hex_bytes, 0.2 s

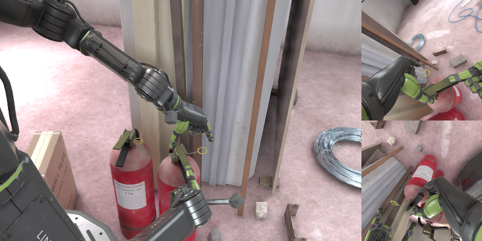R 25 671 614, -11 6 99, 2 100 -6, 27, tips 17 12 124, 20 65 124, 6 44 64, -9 41 57, -21 40 52. L 37 609 694, -1 100 1, -95 0 -31, 69, tips 15 10 123, 15 -104 124, 6 -44 74, -10 -40 66, -22 -39 60. Camera 1060, 1 61 79, 100 -1 0

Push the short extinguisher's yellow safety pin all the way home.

8038067FF800800800DFC80080080080080080080080D7FA7F48097F78008008008007FF800800800800472800800800800800800800800800800800800800800800
